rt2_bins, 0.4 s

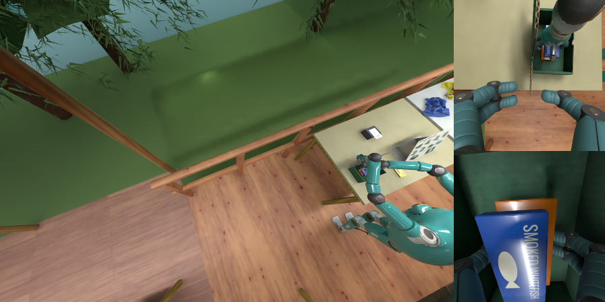R 548 -2 14, -1 -6 -100, 100 1 -1, 58, tips 0 -39 138, 12 37 137, -12 37 137. L 622 166 245, 2 -35 -94, -100 -2 -1, 34, tips 0 26 129, 12 -25 131, -12 -25 131. Base. Camera 570 1366 1616, 38 -6 -92, -31 -95 -7

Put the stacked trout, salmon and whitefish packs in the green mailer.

0 128 128 128 128 128 128 104 128 117 134 128 138 136 128 134 134 128 128 128 128 128 128 187 128 128 128 128 128 128 128 128 128 128 128 128
